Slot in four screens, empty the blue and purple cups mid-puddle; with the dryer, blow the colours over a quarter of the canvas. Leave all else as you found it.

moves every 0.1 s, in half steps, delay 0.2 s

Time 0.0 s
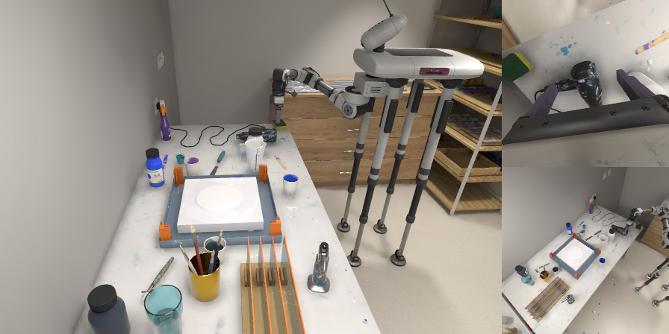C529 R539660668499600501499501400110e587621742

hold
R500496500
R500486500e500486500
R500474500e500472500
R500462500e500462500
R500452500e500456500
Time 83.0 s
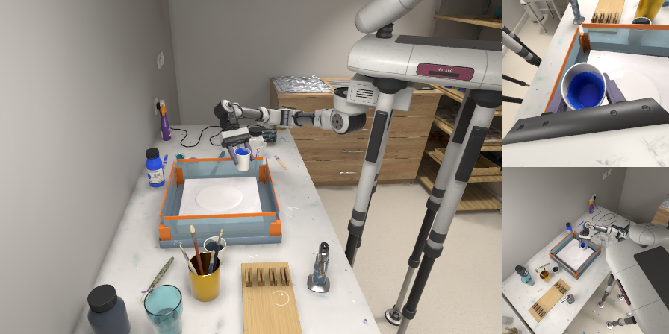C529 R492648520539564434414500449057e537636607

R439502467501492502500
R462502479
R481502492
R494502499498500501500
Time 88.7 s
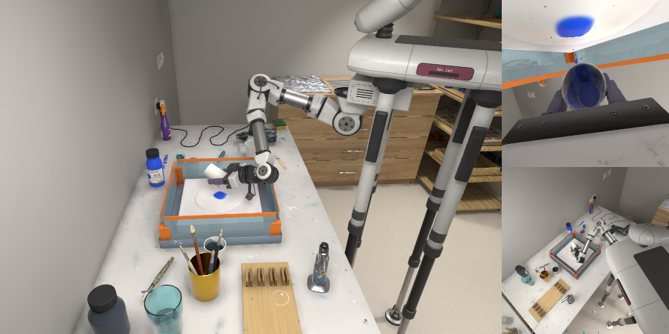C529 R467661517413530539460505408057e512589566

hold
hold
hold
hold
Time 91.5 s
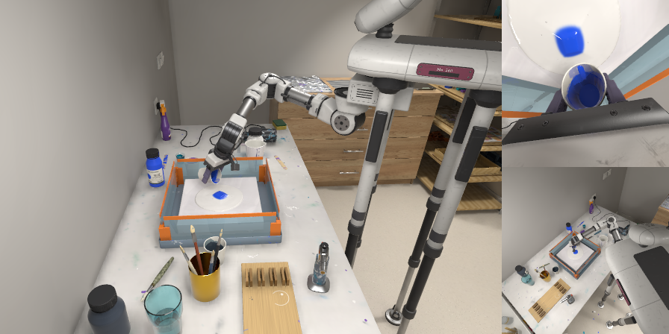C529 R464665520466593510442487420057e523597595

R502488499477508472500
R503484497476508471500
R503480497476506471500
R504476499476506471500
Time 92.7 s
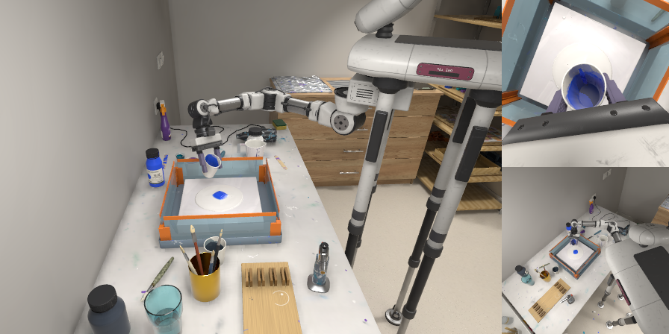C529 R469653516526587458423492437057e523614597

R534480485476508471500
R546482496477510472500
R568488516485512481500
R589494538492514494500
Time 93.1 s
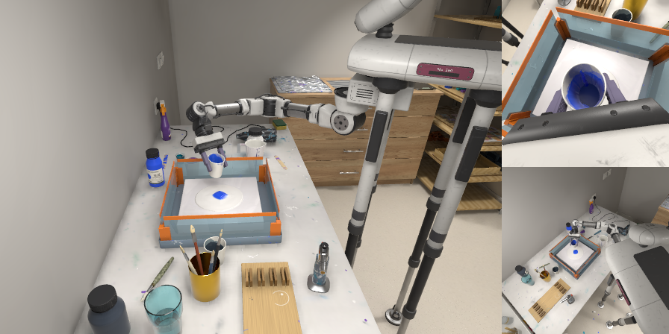C529 R476649513540571441418498442057e526622600

R598498549497514500500
R598500549500514500500
R598500546502512499500
R601500544502512499500
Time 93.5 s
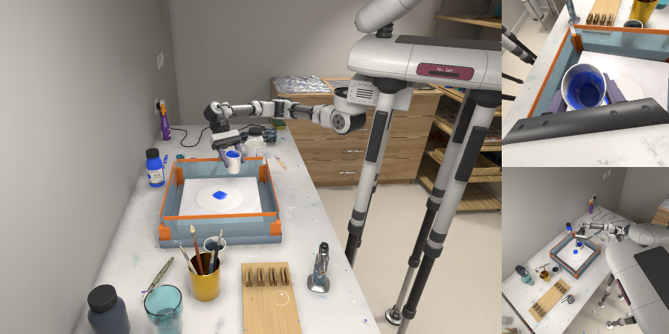C529 R494648520536565433413499451057e545627617

R603500542500514500500
R604502541500514500500e622510547
R604504538500512500500
R603508534500512500500
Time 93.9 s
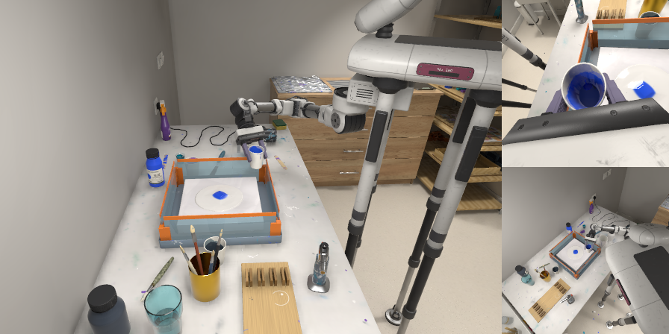C529 R516648529529565430408499461057e570631628

R601524531502514499500
R594544529502512499500
R575568521500508500500
R551588515500506500500
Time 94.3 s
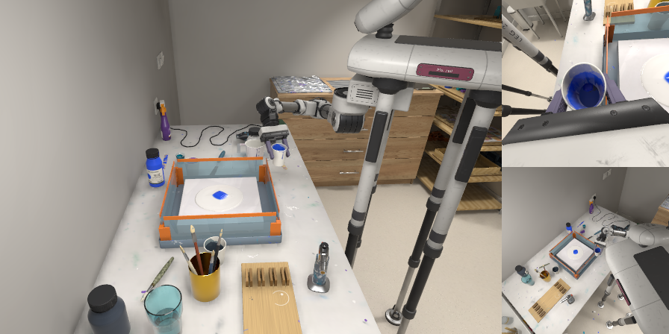C529 R538652536522565427404499471057e599636631

R526600507
R508602504
R500590503
R498572501
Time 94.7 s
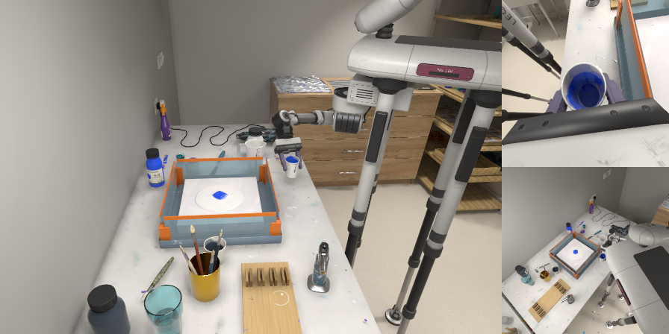C529 R548671539519565426403499474057e615645626

R498550501
R500532500
R500522500
R500516500
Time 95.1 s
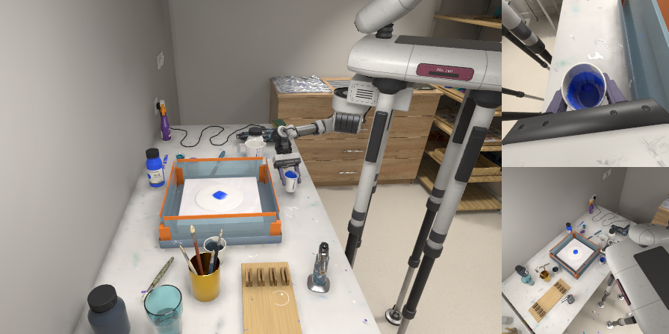C529 R547685539519565426403499474057e616649624

R500510500
hold
hold
R498502501500500500528
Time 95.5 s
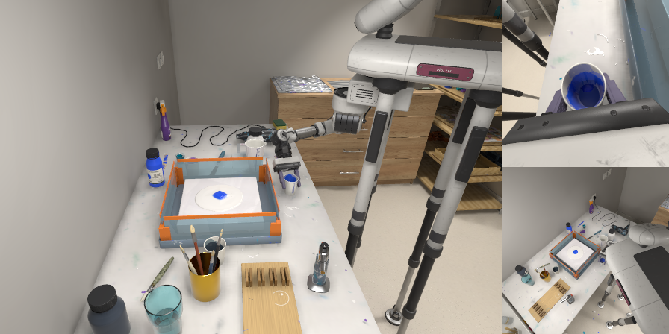C529 R548688539519565427403499474057e616649624

hold
hold
hold
hold
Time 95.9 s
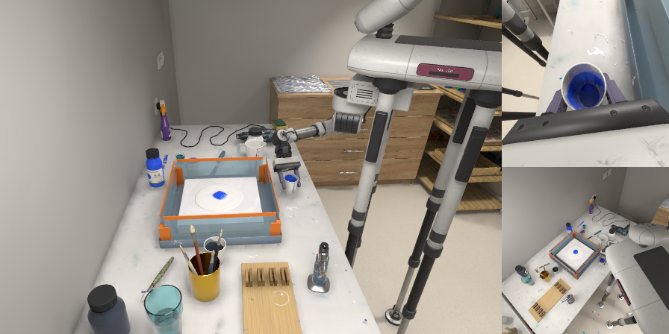C529 R548688539519565426403499474057e616650624

hold
hold
hold
hold
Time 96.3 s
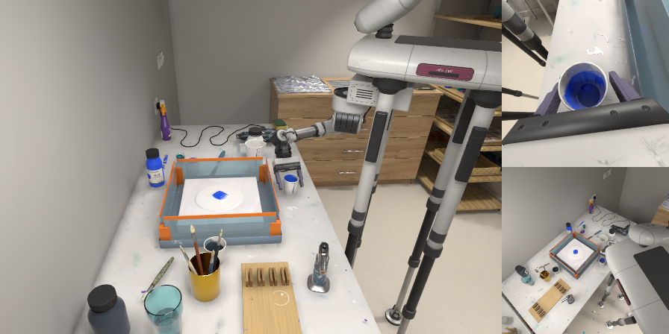C529 R547688539519565427403499474085e616650624

hold
R498490507500500500503
R497478518
R492458535
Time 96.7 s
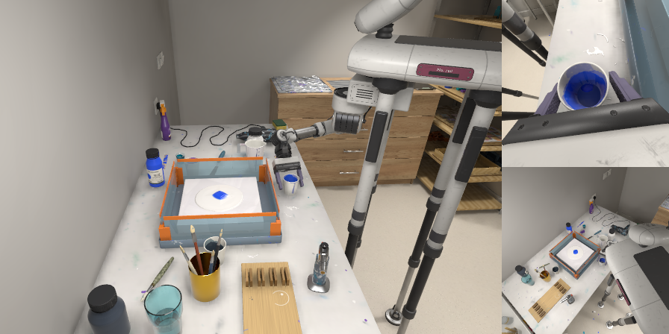C529 R547688539519565427403499474085e616649624

R488440549
R483424555
R481414555500502500500
R470410548502504499500
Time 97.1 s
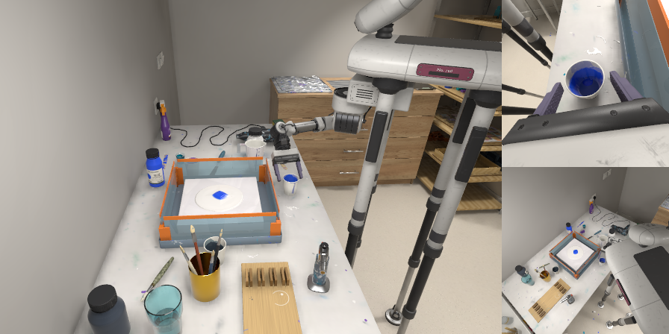C529 R545677548519565427403499474088e617642627

R458410540499504498500
R446414532499506498500
R435418525500510500500
R427424524500512500500
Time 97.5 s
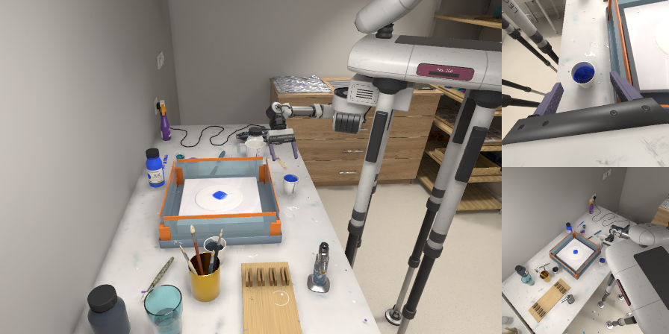C529 R538658558517565426403500477088e611633631

R418432526499512498500
R408448530499512498500
R400464533498514501500
R397482536498516501500e438476500
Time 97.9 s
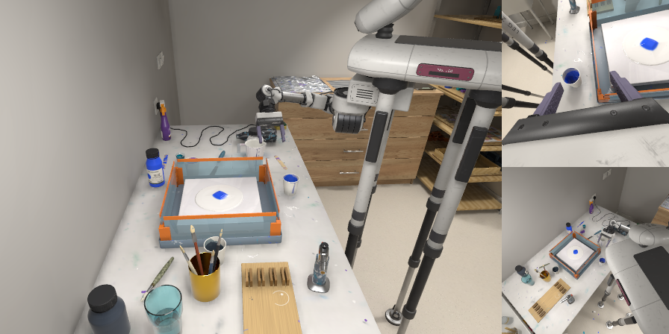C529 R522642564511565425401500485088e597624634

R394494535500516500500
R393500537501516502500
R393502537501516502500
R393502537500516500500
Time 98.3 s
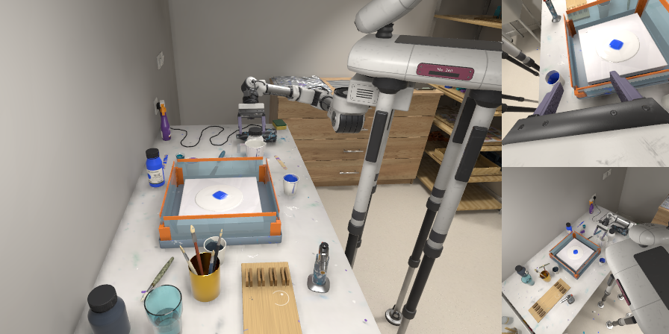C529 R499638571503565424400500496088e582620633

R393504537500518500500
R391510538501518502500
R394516538501516502500
R398532537501516502500e429498471
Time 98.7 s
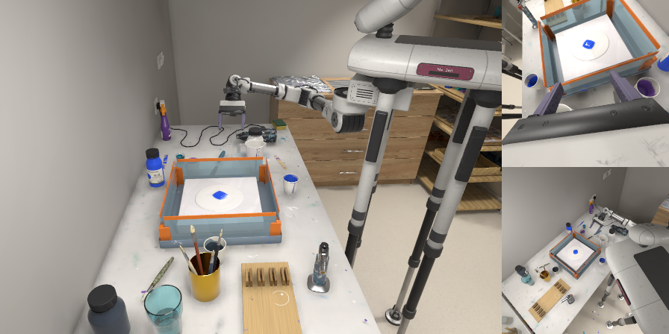C529 R477638579494565424400500508088e566618629

R403550533500514500500e434502467
R413568530500514500500e438514466
R424578527503512500500e445528462
R434578524503510500500e447524461
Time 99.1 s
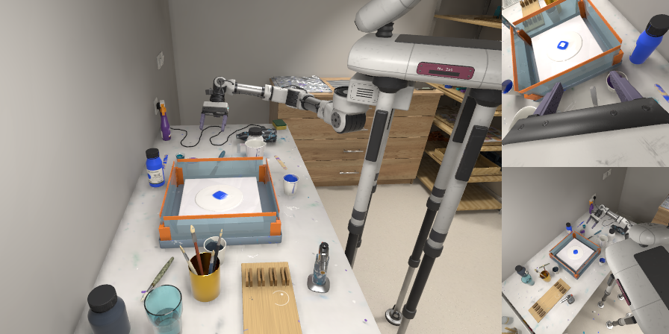C529 R455646587487564425402500518088e551619622

R443574522501510502500
R459556516501508502500
R475536510
R488518505
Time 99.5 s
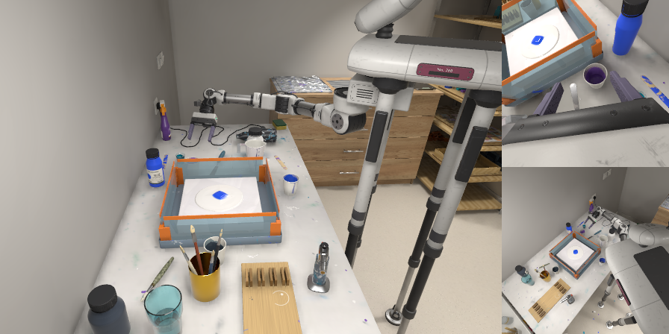C529 R442661592481564426403500525088e540624614

hold
hold
hold
hold
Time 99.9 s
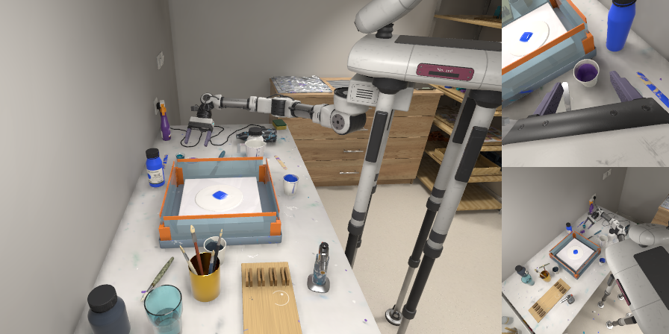C529 R440664593480565426403500525088e539624612

R499510496
R497524490
R494548477
R493564467
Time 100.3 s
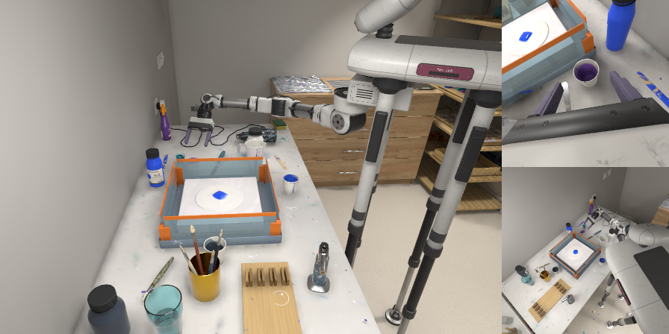C529 R440665592480565426403499526088e538625612

R491566461
R490560459
R489552455500502500500
R488544458
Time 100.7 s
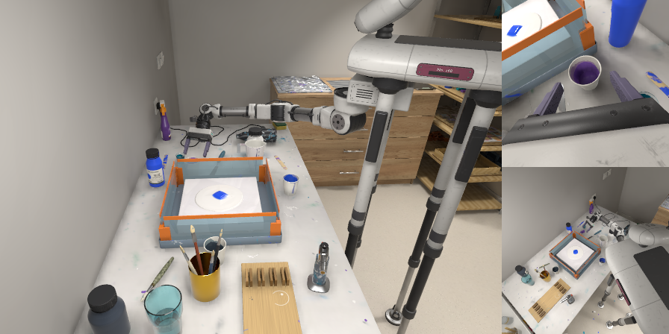C529 R438678585480565426403500526088e537632609

R490532466
R492522475
R497512487
hold
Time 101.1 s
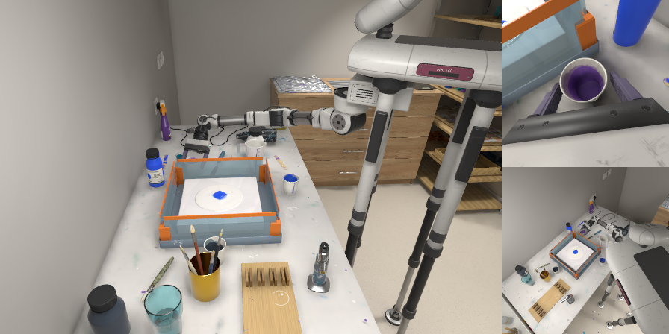C529 R435687577480565426404500526088e536636606

hold
hold
R500498500500500500467
hold
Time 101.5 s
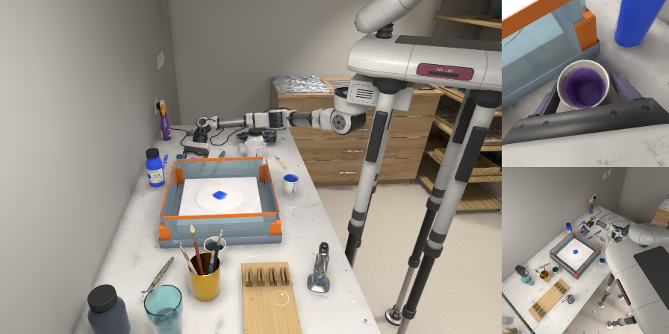C529 R435688576480565426404500526088e536637606

R500500500
hold
hold
hold
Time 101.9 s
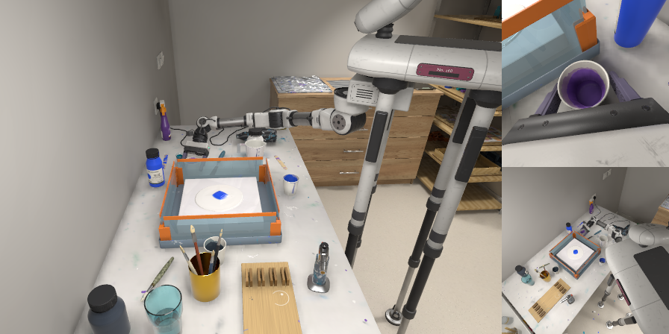C529 R435688576480565427404500526070e536637606

hold
hold
hold
R500488500
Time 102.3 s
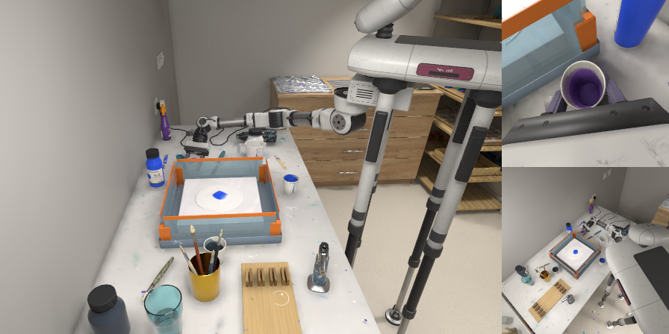C529 R435688576480565426404499526057e536637606

R500472500
R500450500
R500430500
R500410500
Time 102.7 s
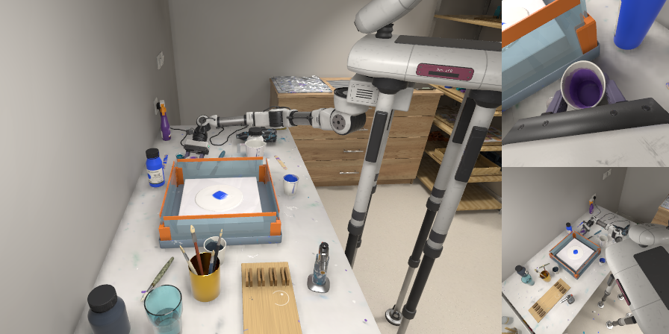C529 R435684576480565427404500526057e536634608

R500398497499498498500
R509396485499494498500
R519404466500490500500
R537426444500482500500
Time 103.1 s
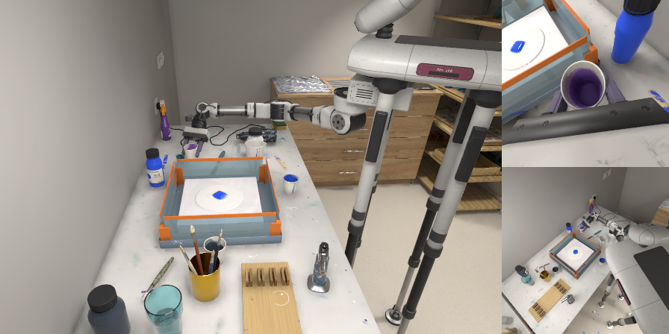C529 R435664575481565426403500526057e537625611

R548446424500476500500
R554468411500474500500e505488506
R556484407500472500500e504494502
R559494405499470498500e496500495
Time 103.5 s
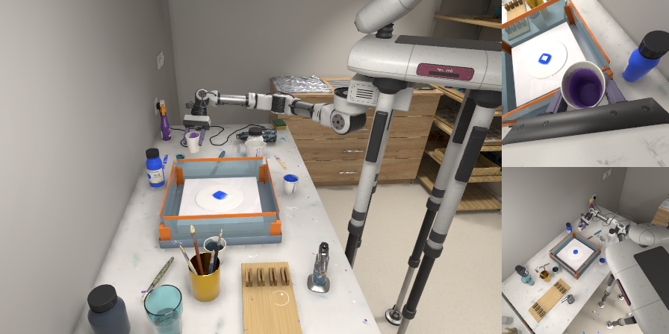C529 R444649562491565425401500512057e539620613

R559500405499470498500
R559502405499470498500
R559500408498470501500
R559500408498470501500
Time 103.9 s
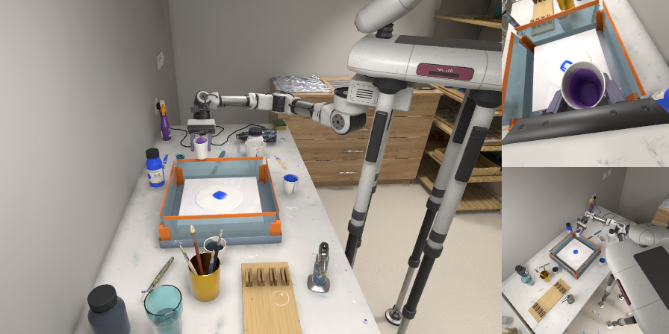C529 R456648541508565425400500490057e537620611

R557500409500472500500
R554500414499474498500
R547498425499476498500
R534500446500482500500
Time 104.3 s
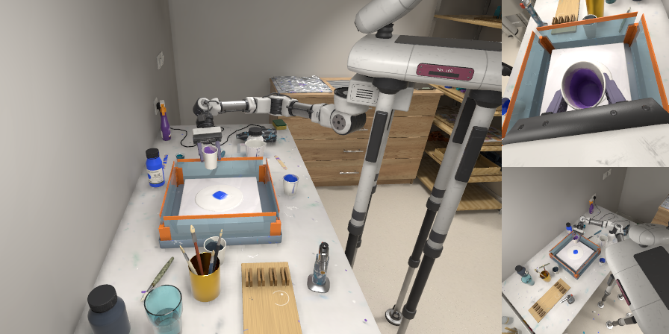C529 R468648521523565428405500469057e532622607

R520500468500490500500
R510500487500496500500
R505500496500498500500
R500500500
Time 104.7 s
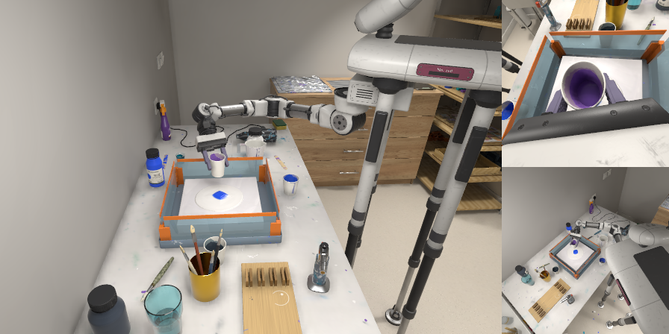C529 R475648511532565431409500458057e529622603

hold
hold
hold
R497502503503500503500
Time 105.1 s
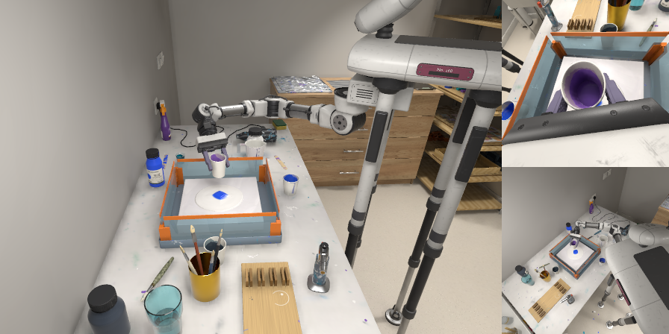C529 R475648510532565431409500458057e529622603

R495504507508500506500
R490510513515500511500
R486514517520500517500
R483516520525500521500
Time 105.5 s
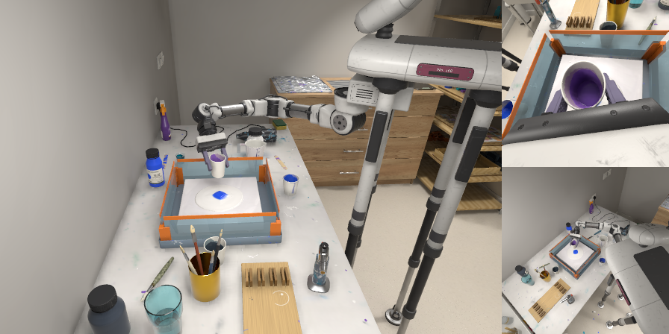C529 R474649511530569434409499458057e529619603

R481518524528500524500e501450504
R479518525528500524500
R479518525528500524500
R482520522530500524500
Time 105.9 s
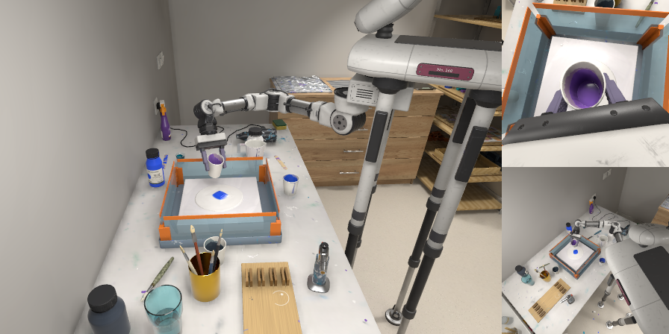C529 R470652516517584448410492457057e529610604

R486520517530500524500
R490520510528500524500
R494522508528500524500
R495524507528500524500
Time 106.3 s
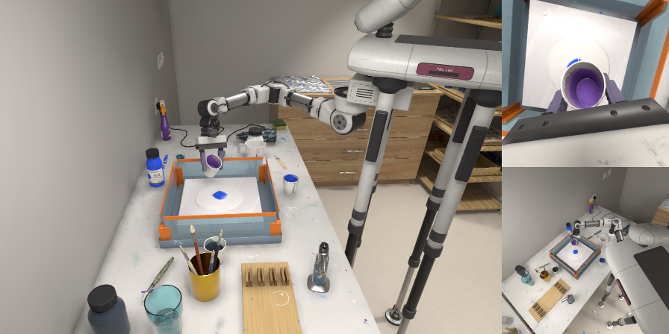C529 R466657520501595468412486454057e529602603

R497524505528500524500
R498522504529500525500
R497518503529500525500
R498514501529500523500
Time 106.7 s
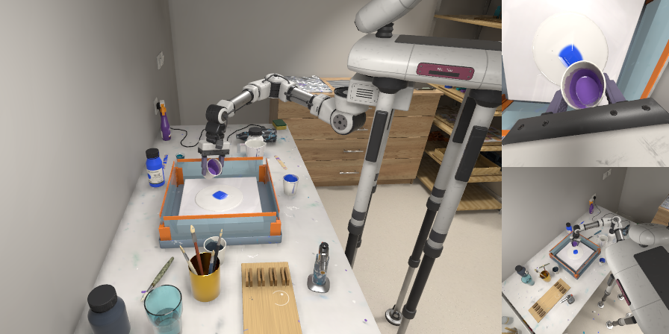C529 R465662522484598488415480451057e528594600

R498512501529500523500
R501510502528500524500
R501508502528500524500
R500504500529500523500
